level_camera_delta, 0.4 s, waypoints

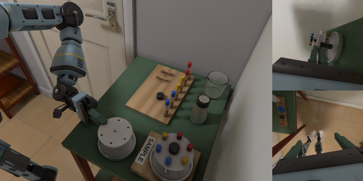R -198 708 75, 0 100 0, -10 0 -99, 110. L -114 554 381, 76 -3 -65, 2 100 -2, 7. Base. Camera 1474, -1 73 69, 100 1 0

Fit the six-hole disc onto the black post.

R500500500 L495503499501502501493 B500500500
